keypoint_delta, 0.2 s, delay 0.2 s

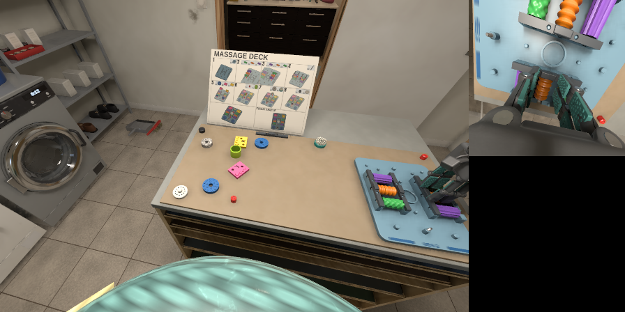R 572 466 308, 0 100 1, 17 -1 98, 36. Camera 539, 0 73 69, 100 0 0

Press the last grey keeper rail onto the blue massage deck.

R482480514500500499498500499
